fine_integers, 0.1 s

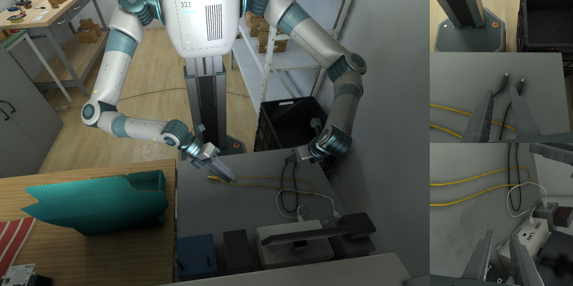R 610 25 138, 33 65 -68, 46 52 72, 28. L 522 306 86, -46 -8 -88, -15 99 0, 28. Base. Camera 1012 -55 788, -67 5 -74, 13 99 -5
61032,2517,13838,8754,26317,11956,2827,52216,30638,8646,2046,-26465,553,2778,0,0,0

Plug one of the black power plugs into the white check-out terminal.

61035,2530,13855,8748,26310,11944,2827,51038,30273,8145,-735,-26707,-144,2778,19,1,-5
